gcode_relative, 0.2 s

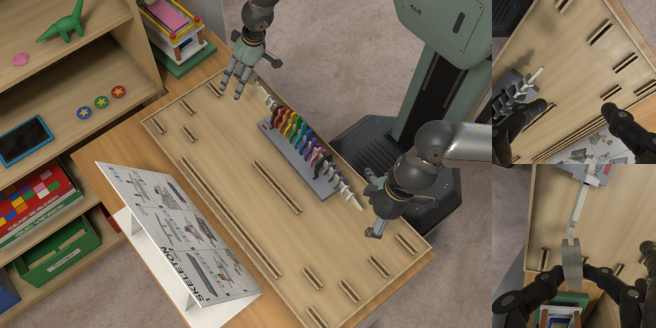R 483 -295 151, 10 -16 -98, 94 35 4, 13, tips 0 -17 144, 23 78 145, 0 14 146, -23 78 145. L 533 238 202, 11 -13 -98, 76 65 0, 60, tips 0 40 145, 23 -102 129, 0 -38 146, -23 -103 129. Base. Camera 971 438 1258, -25 -40 -88, -79 61 -5

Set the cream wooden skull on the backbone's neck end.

T1 G91 G1 X-0.4 Y2.1 Z0.3 A0.1 B-0.4 C-0.1 S0.0
T2 G91 G1 X0.0 Y0.0 Z0.0 A0.0 B0.0 C0.0 S61.1
